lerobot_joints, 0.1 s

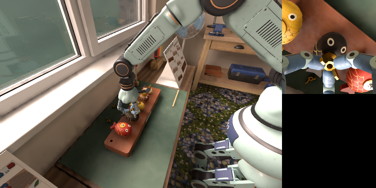R joints -12 41 86 0 46 -83, 522 122 117, -5 2 -100, -9 100 2, 11, tips 0 -14 132, 13 8 132, -10 6 132. Torso joints 254. Base. Camera 297 513 592, 31 -72 -63, -92 -39 -1
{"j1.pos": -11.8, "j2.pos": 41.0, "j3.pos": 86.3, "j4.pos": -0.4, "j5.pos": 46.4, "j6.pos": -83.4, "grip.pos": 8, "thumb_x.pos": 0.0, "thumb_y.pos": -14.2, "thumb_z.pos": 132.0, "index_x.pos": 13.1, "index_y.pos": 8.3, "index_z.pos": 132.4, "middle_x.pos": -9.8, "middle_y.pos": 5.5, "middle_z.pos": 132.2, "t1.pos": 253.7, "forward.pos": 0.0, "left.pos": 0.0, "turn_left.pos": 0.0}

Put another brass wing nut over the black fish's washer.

{"j1.pos": -11.8, "j2.pos": 41.4, "j3.pos": 86.3, "j4.pos": -0.4, "j5.pos": 46.1, "j6.pos": -82.4, "grip.pos": 0, "thumb_x.pos": 0.0, "thumb_y.pos": -9.3, "thumb_z.pos": 128.8, "index_x.pos": 7.0, "index_y.pos": 4.1, "index_z.pos": 128.3, "middle_x.pos": -6.3, "middle_y.pos": 3.6, "middle_z.pos": 130.5, "t1.pos": 253.8, "forward.pos": 0.0, "left.pos": 0.0, "turn_left.pos": 0.0}
